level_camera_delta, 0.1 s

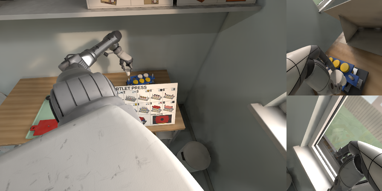R 543 109 -16, 0 100 0, 84 0 54, 104, tips 9 -10 133, 25 112 135, 7 113 135, -11 113 131. L -122 607 705, 0 100 0, -95 0 31, 22, tips 14 -24 134, 17 -75 135, 7 -49 68, -11 -47 60. Base. Head 58 53. Camera 788, 0 80 60, 100 0 0

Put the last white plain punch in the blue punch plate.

R500500500500500500500r500500500 L534525512500516500485t501486497i502514497m500500500r500501500 B500500500
